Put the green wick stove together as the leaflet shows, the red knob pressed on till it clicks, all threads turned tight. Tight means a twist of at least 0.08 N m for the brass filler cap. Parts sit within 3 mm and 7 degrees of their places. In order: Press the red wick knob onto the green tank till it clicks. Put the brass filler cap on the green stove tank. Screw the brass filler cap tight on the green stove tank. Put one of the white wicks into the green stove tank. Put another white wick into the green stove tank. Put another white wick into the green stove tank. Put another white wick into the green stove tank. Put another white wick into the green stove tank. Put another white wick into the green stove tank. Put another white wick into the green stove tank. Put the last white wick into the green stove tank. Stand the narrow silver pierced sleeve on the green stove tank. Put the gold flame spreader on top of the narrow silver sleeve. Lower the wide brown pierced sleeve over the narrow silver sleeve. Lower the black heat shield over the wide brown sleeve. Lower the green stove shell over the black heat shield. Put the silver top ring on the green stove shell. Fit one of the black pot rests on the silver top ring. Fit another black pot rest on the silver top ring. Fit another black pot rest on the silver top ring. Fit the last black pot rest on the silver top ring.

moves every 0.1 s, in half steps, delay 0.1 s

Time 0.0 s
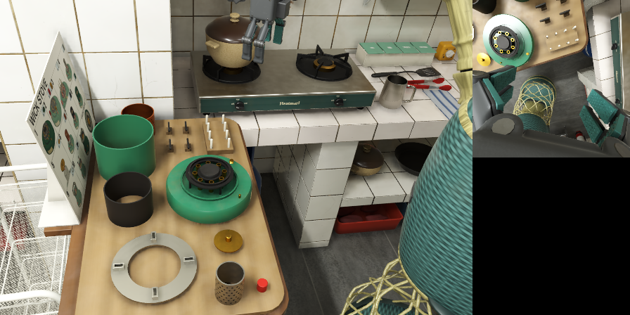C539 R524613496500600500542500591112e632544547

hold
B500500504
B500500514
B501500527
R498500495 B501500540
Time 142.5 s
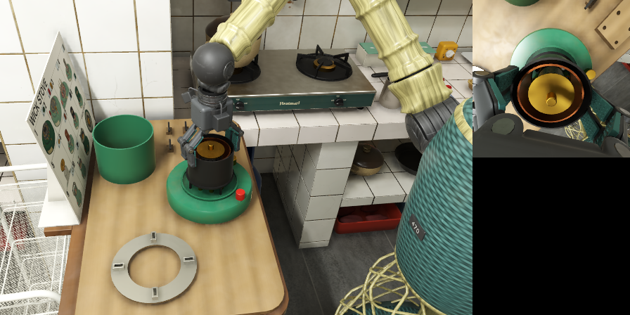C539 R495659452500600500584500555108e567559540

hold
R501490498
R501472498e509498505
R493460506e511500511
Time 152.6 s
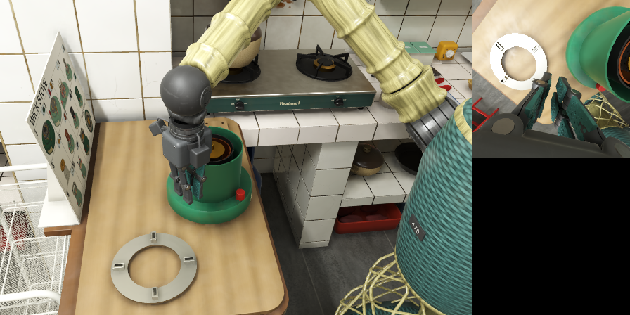C539 R485654411500600500575499566012e542567512

R490596481e466536477
R498572495497498501500e478528490
R500544500e488516498
R502518501e496506500
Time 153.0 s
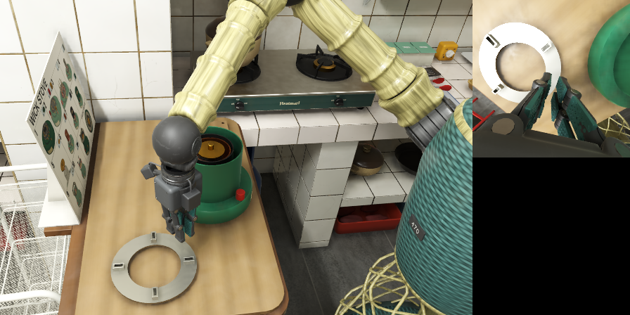C539 R482674406500600500572500569012e534575505

R502504501
hold
hold
hold
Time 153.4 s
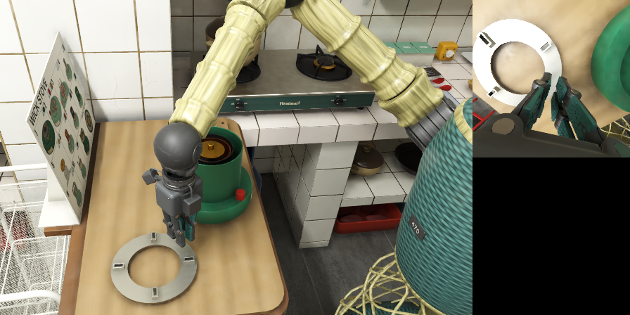C539 R482677406500600500572500569012e534575505

R498510499500500500540
R498520499500498500540
R498524499500498500540
R498524499500500500528
R500524500e490512498
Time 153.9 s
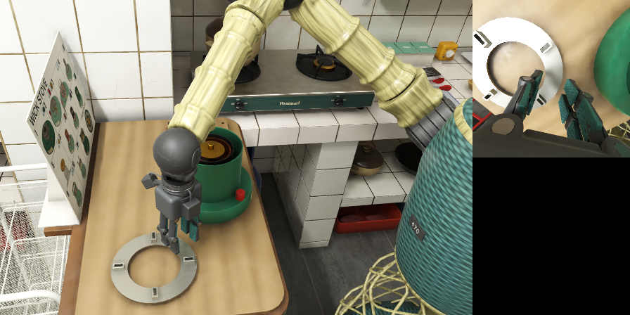C539 R481680406500600500572500570053e533577504

R500524500e490514498
R500526500e493512497
R500524500e493510495
R500514500
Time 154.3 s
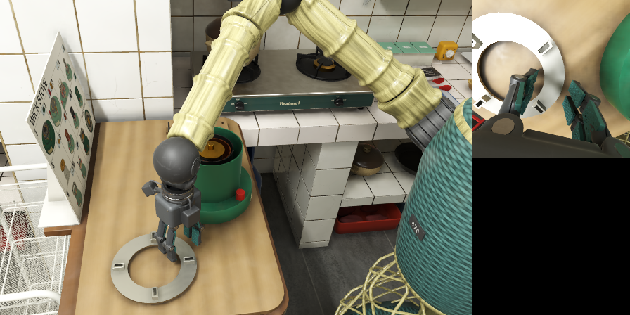C539 R481686406500600500572500570056e531579504

hold
hold
hold
R501498498500500500460
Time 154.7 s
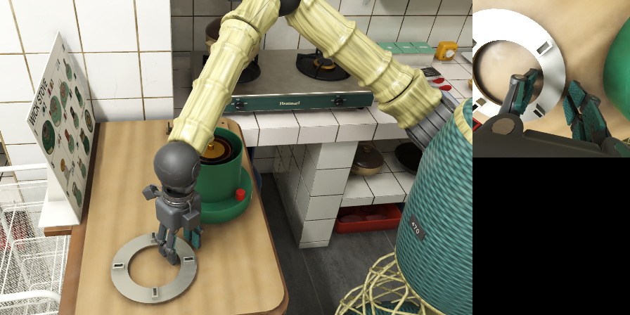C539 R481688406500600500572500570057e530580503

R501500498500500500460
R500500500500500500460
R502500501500500500462
hold
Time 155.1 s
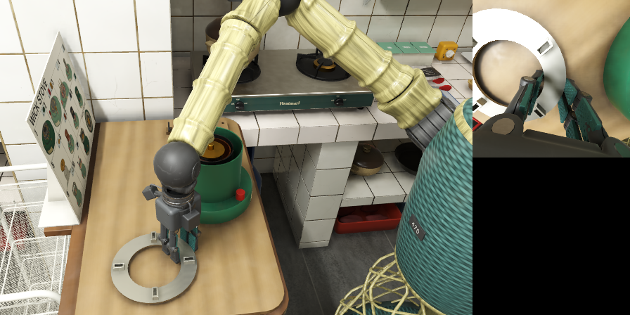C539 R481688406500600500572500570038e530580503

hold
R500490500
R500472500
R500444500e515482512
R503418503e523474519
